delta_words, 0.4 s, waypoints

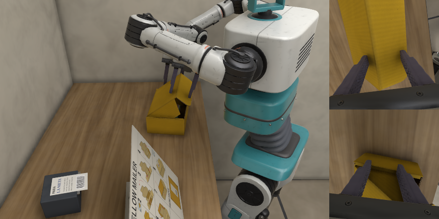R 15 704 1313, -18 98 -5, 98 17 -14, 56. L 50 638 1134, -23 97 6, 96 24 -13, 70. Base. Camera 804, -2 54 84, 100 3 0

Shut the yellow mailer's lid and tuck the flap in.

R left 2 down 7 away 1 tipleft 1 close 1 L left 24 down 16 away 4 tipright 4 close 1 B500500500
